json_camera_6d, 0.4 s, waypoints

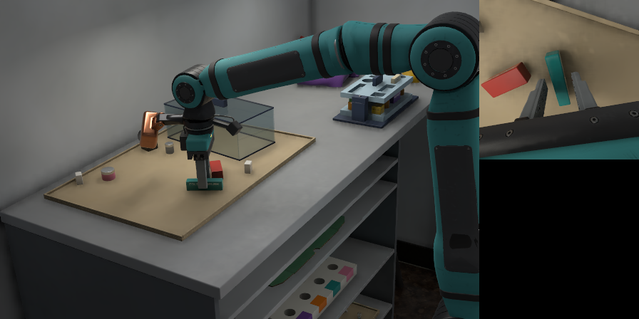R -82 44 1621, 6 91 41, -9 41 -91, 38. Base. Camera 735, -6 -91 -41
{"arm": {"position": [-0.082, 0.044, 1.621], "rotation": [0.994, -0.015, -0.107, -0.091, 0.414, -0.905], "gripper": 0.038}, "base": [0.000, 0.000, 0.000]}

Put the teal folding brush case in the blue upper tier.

{"arm": {"position": [-0.082, 0.044, 1.621], "rotation": [0.993, -0.007, -0.118, -0.105, 0.415, -0.904], "gripper": 0.012}, "base": [0.000, 0.000, 0.000]}
